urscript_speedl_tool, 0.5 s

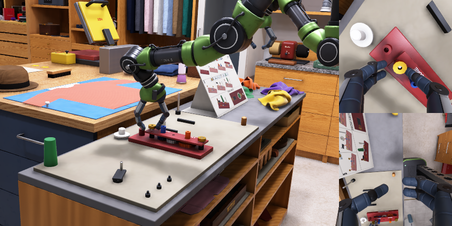R 384 156 1629, 4 100 -3, 88 -5 -47, 25, tips 0 -22 129, 12 21 131, -12 21 131. L -48 403 1283, -4 100 0, 98 4 20, 36, tips 0 27 145, 12 -26 147, -12 -26 146. Base. Camera 480, 1 27 96, 100 -5 0

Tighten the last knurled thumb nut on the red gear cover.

speedl(in_tool([-0.001, 0.001, 0.000, 0.00, 0.00, 0.00]), a=5) # right
rq_move(204) # right
set_thumb([0.000, 0.000, 0.000]) # right
set_index([0.000, 0.000, 0.000]) # right
set_middle([0.000, 0.000, 0.000]) # right
speedl(in_tool([0.018, -0.057, 0.002, -0.01, -0.01, 0.00]), a=5) # left
rq_move(184) # left
set_thumb([0.000, -0.004, 0.001]) # left
set_index([0.000, 0.000, 0.000]) # left
set_middle([0.000, 0.000, 0.002]) # left
set_base([0.000, 0.000, 0.000])
